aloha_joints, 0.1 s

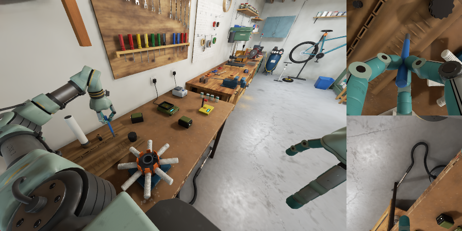R joints 109 31 -73 117 -111 134 133, 365 -115 374, 0 0 -100, 0 100 0, 142, tips 0 -82 147, 71 41 147, -71 41 147. L joints 104 102 -87 99 -146 135 -75, 262 645 239, 0 8 -100, 94 -34 -3, 5, tips 0 9 145, 9 -6 146, -9 -5 146. Torso joints 451. Base. Head 38 36. Camera 93 56 632, 64 49 -59, 61 -79 0
[1.817, 1.782, -1.523, 1.736, -2.544, 2.356, -1.301, 0.03, 0.000, 0.009, 0.145, 0.009, -0.006, 0.146, -0.009, -0.005, 0.146, 1.910, 0.549, -1.269, 2.042, -1.939, 2.332, 2.318, 1.00, 0.000, -0.082, 0.147, 0.071, 0.041, 0.147, -0.071, 0.041, 0.147, 0.451, 0.000, 0.000, 0.000, 0.661, 0.630]

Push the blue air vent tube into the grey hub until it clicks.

[1.800, 1.720, -1.477, 1.987, -2.493, 2.446, -1.036, 0.29, 0.000, -0.021, 0.121, -0.029, 0.016, 0.106, 0.028, 0.016, 0.107, 1.909, 0.549, -1.268, 2.043, -1.940, 2.331, 2.320, 1.00, 0.000, -0.082, 0.147, 0.071, 0.041, 0.147, -0.071, 0.041, 0.147, 0.451, 0.000, 0.000, 0.000, 0.660, 0.630]
